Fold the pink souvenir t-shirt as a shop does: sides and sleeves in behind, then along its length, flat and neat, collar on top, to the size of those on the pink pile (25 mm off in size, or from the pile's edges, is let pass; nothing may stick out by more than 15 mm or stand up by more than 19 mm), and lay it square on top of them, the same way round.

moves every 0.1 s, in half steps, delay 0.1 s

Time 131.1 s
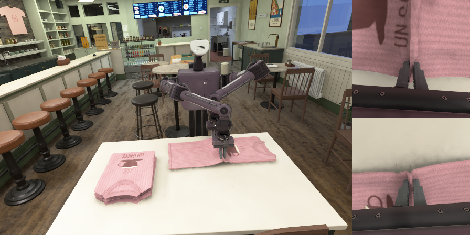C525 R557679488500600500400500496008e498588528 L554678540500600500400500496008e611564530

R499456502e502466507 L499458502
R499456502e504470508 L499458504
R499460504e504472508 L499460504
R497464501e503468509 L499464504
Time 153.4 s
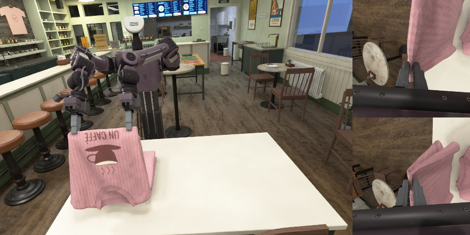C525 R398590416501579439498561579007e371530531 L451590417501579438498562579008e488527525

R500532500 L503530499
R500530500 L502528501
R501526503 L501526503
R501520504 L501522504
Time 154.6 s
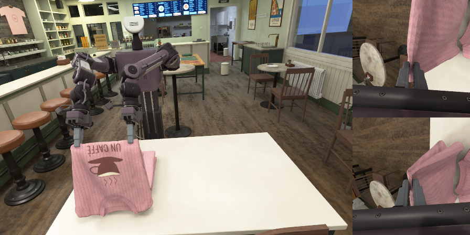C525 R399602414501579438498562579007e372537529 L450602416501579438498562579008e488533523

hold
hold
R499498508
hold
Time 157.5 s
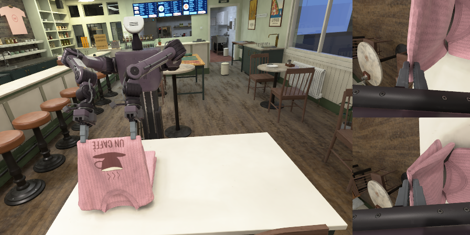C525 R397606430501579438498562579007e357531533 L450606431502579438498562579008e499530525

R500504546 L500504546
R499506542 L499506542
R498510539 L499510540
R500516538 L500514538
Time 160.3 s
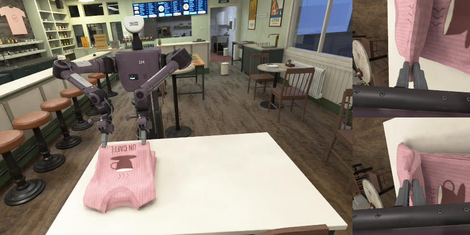C525 R396641473501573432498568573007e334547541 L449641474502574432499568574008e506541523

hold
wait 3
R503496499
hold
hold
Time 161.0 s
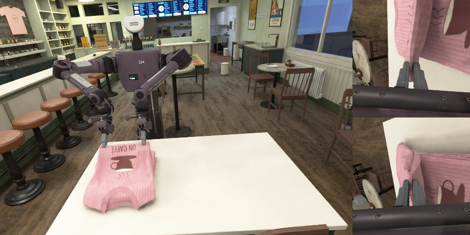C525 R396641473501573432498568573007e334547541 L449641474502574432499568574008e506541523

hold
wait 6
R501502504 L501500504497500501500
R501506509498500499500 L500504506
R502508513 L501508511497500501500
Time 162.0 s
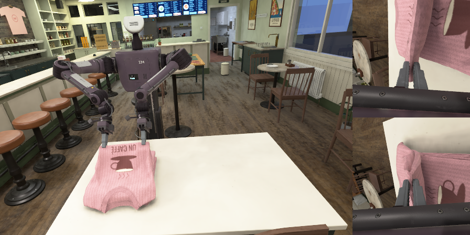C525 R396642473501573432498568573007e334547541 L449642475502573432499568573008e506541523

R501510517 L499510515
R500514519498500499500e492520506 L499514521
R499518523e485532508 L501518523498500499500
R499522527498500499500 L499522527e499530496
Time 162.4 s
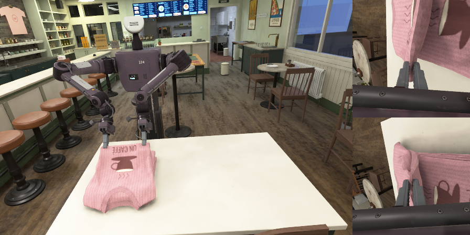C525 R396645476502572431499569572007e333550542 L449645478501572431498569572008e505543522

R500524532496500501500 L498524531497500501500e508540496
R501528534e494526504 L501528534496500501500e499540496
R503530537496500499500e490532511 L503530537496500501500
R500532538496500499500e489530509 L500532538496500501500
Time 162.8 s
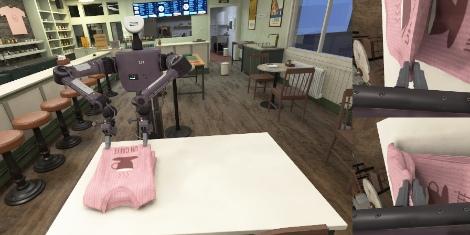C525 R396651483502571430499571571007e330555543 L449651484501571429498571571008e505550521

R498530537496500501500e492526506 L498532539
R500530538e497528508 L499532540496500499500
R500530538496500499500e497526508 L500530538
R502530539e497528508 L500528538497500501500
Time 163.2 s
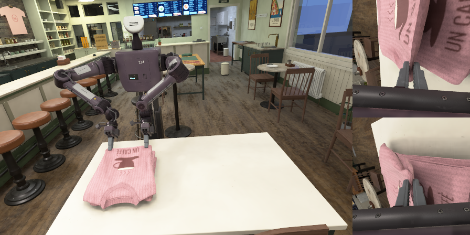C525 R396658491502569428499572569007e328561545 L448658492501569427499573569008e502558520

R501528540497500501500e501524503 L500526538497500501500
R500524538497500501500e507520498 L501526540496500499500
R501522536e504518499 L500522538
R500518532498500499500e504516499 L500518532
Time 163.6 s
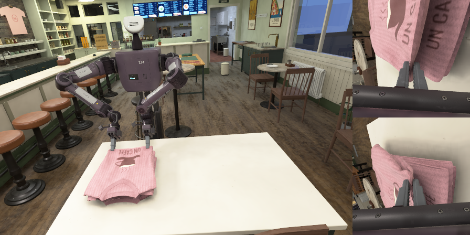C525 R396664499501568427499573568007e328566546 L448664500501567426499574567008e499567521

R501516530e504518501 L501514528
R501512523e504516501 L501512523e504528508
R500510519498500499500e504512499 L501510521e510528508
R502504513e502510501 L501506515e512522508
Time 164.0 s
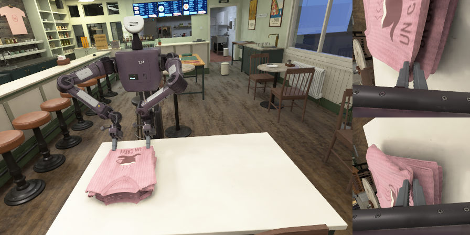C525 R396668504501567426499574567007e329569546 L448668505501567426499574567008e498574522

R503502511e499510504 L501502511497500501500e511514506
Re499510504
hold
L501498504
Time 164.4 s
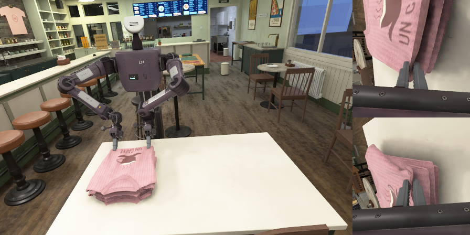C525 R396668506502567426499574567007e330571546 L448668507501566425498575566008e501579524

hold
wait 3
R500496500 L501496503503500499500
R501494498499498502500e487508515 L502494501e512498502
R501492496501498503500e480512521 L501490496e518498502
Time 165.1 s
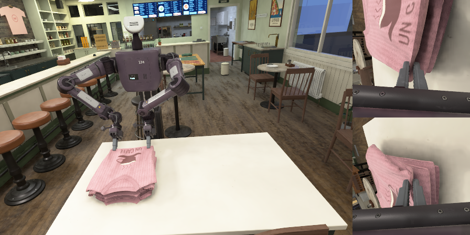C525 R396668505502567426499574567007e330571546 L448668506501567426499574567008e501578524

R500490494502500501500e479510525 L500488494502500501500e513490500
R501486490e480506523 L499484489
R501482485502500501500e482506522 L500480487502500501500
R502480482 L501478484503500499500
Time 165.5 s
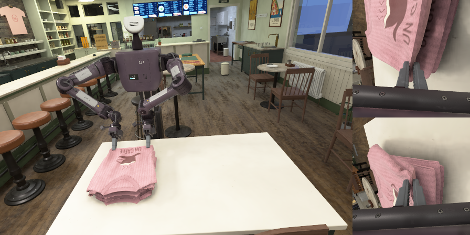C525 R396666503502568426498574568007e326573551 L448666504501568427499573568008e504577524

R502476482504500499500 L502476480504500499500
R502472480504500499500 L501472477
R501470477504500499500 L501470477504500501500
R502466473506500500500 L502466475506500502500
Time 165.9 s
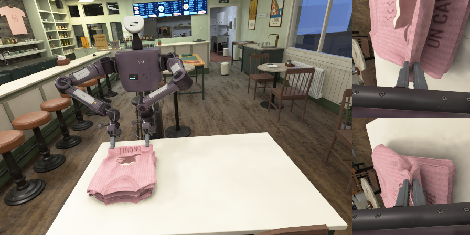C525 R396660498502570429498571570007e321574556 L448660499502570429499571570008e506571523

R503464472506500500500 L502462473506500500500
R501460471506500502500 L503458472506500500500
R501456471508500503500 L501456471506500500500
R502454473508500501500 L501454471508500501500
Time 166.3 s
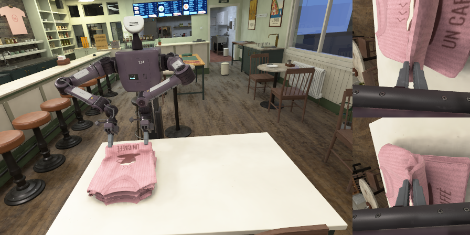C525 R396652491502573432498568573007e320575558 L448652493501574432499568574008e510562522

R501454473508500501500 L501452473508500501500
R500452475510500501500e518486470 L502452473509500499500e511460504
R502450475510500501500e521480467 L502452473509500499500e509460503
R502448475510500501500 L502448473510498501500
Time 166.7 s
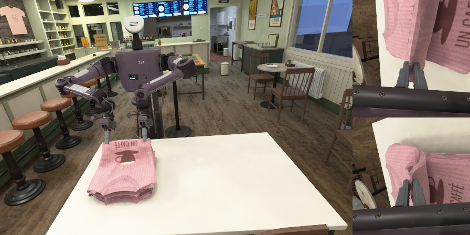C525 R396642485502578437498563578007e323574554 L448642486501578438499562578008e513554523

R502448475510500501500e521470469 L502448475510498501500
R502448475510500501500e521466469 L502448475511500499500
R502448475512500502500e523468470 L502446475511500499500
R503446478513500500500e524466472 L503446478513500500500
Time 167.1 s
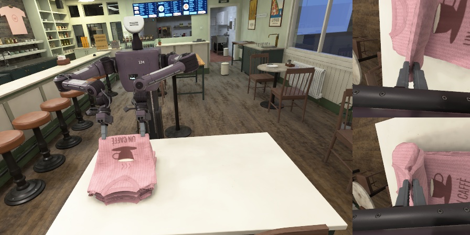C525 R396631479501583444498556583007e327568548 L448631480502583444499556583008e516547524

R504444480513500500500e523450474 L500446481512500502500e500466506
R501446484512500502500e523436476 L501446484512500502500e491444510
R502444488512500502500e521432480 L502446488513500500500e486442510
R500444494513500500500e521438486 L500444494513500500500e489456509
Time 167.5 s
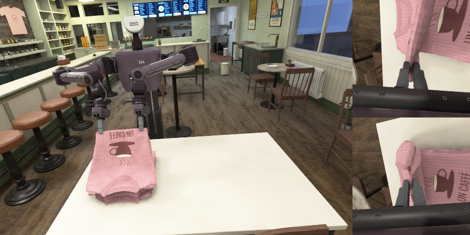C525 R397619474501588452498548588007e331557543 L449619475501588452498548588008e516538526

R501444496513500500500e520442490 L499444497513500500500e488456511
R502446501513500500500e524446491 L500444500513500500500e485452514
R501444503515500501500e525448494 L501444503513500500500e482452515
R499444502515500501495e527448494 L503444503515500501500e480454515
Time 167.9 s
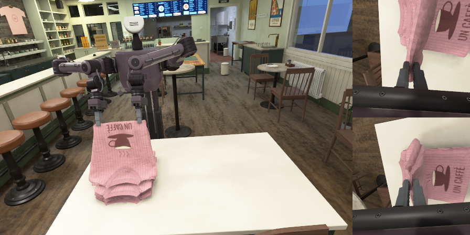C525 R397607473501592461498539592007e335544541 L448607474501592461498539592007e514527529

R501444503515500501500e529448495 L501446503515500501500e476456515
R501448503515500501500e530452497 L501448503513500500500e474460515
R501450503513500500500e532452500 L501450503513500500500e472464516
R501454503510500501500e533450502 L501454503513500500500e470464515
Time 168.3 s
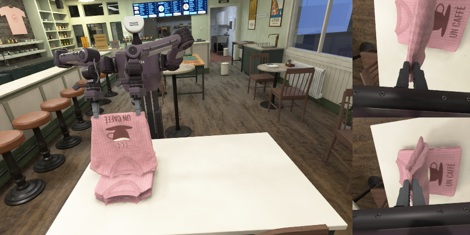C525 R397596473501596472498528596005e340532541 L449596474501596471498529596007e510517533

R501458504510500501500e535454503 L499460502513500500500e470470513
R501462504510500501500e535460501 L499464502510500501500e472480508
R501466503510500501500e535464501 L501466503508500501500
R501472503508500501500e534470501 L503470503509500499500
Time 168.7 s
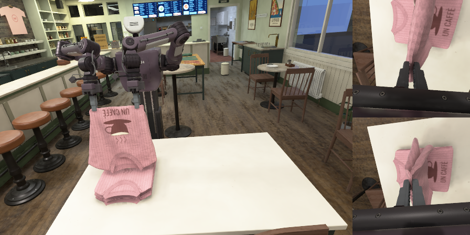C525 R397587473500598479498521598005e347522542 L448587474500598480498520598007e505510537

R501476503508500501500e529476501 L501476503507500498500e473488504
R499478504506500500500e527482501 L499480502506500500500e477488507
R499480504504500499500e523484501 L499482504e481490506
R501488504e521488501 L501486504502500501500e484494503
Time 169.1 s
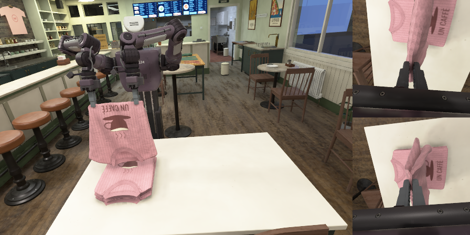C525 R397582473500599485498515599005e352516543 L448582474500599485498515599007e501507539

R503492503502500501500e518490497 L503490503502500501500e488498498
R501496503e514496496
R501496503
hold
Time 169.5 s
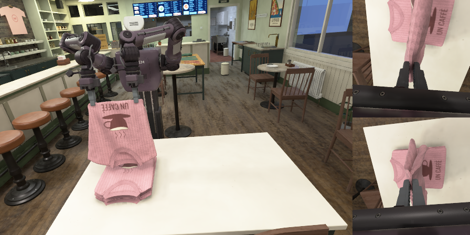C525 R397581473500599486498514599005e354513544 L449581474500599486498514599007e500505540

R501498504
hold
hold
R501500504
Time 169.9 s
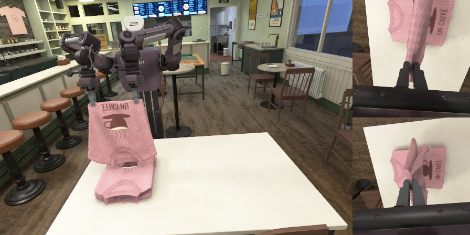C525 R397581473500599486498514599005e354513544 L449581474500599486498514599007e500505540

hold
R499500504
hold
hold
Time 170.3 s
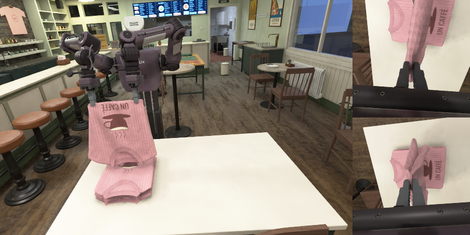C525 R397581473500599486498514599005e354513544 L449581474500599486498514599007e500505540

R501498504
hold
hold
hold
hold
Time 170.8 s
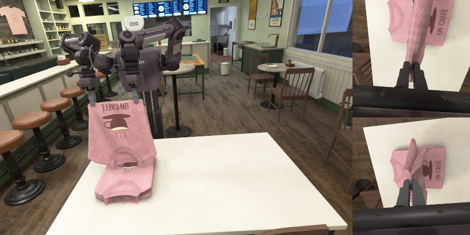C525 R397581473500599486498514599005e354513544 L449581474500599486498514599007e500505540

hold
hold
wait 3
B500504500
B500511500
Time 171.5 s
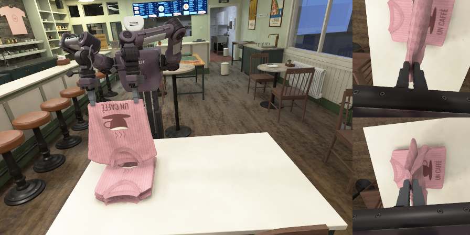C525 R397581473500599486498514599005e354513544 L449581474500599486498514599007e500505540

B500519500
L509498503 B500527500
B500534500
B500541500
